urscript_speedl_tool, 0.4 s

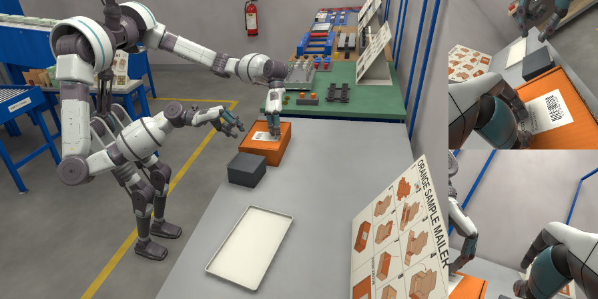R -14 588 1121, 72 67 -20, 57 -72 -39, 11, tips 22 36 153, 23 81 155, 9 54 93. L 146 662 1247, 6 100 -3, 16 2 99, 25, tips 21 -35 153, 30 -81 155, 6 -81 154. Base. Camera 1565, -5 51 86, 99 10 0

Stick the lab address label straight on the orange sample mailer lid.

speedl(in_tool([-0.013, 0.007, -0.002, 0.00, 0.00, 0.00]), a=5) # right
rq_move(230) # right
set_thumb([0.000, 0.000, 0.000]) # right
set_index([0.000, 0.000, 0.000]) # right
set_middle([0.000, 0.000, 0.000]) # right
speedl(in_tool([-0.001, -0.002, -0.026, 0.00, 0.00, 0.00]), a=5) # left
rq_move(201) # left
set_thumb([0.000, 0.000, 0.000]) # left
set_index([0.000, 0.000, 0.000]) # left
set_middle([0.000, 0.000, 0.000]) # left
set_base([0.000, 0.000, 0.000])
